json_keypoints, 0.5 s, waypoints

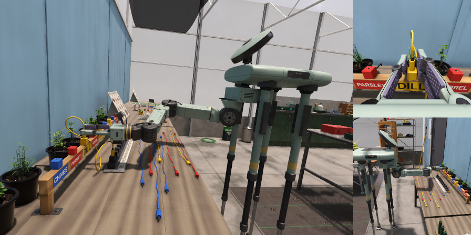R 933 281 976, 100 4 -2, 4 -100 1, 22. Base. Camera 682 1023 1174, -14 -98 -16, -99 13 8
{"arm": {"points": [813.1, 277.2, 978.1, 932.2, 302.6, 975.4, 933.7, 260.4, 975.8]}, "base": [0.0, 0.0, 0.000]}

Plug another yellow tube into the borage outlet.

{"arm": {"points": [787.4, 275.3, 990.5, 906.5, 300.7, 987.2, 908.1, 258.6, 987.1]}, "base": [0.9, 0.4, 0.000]}
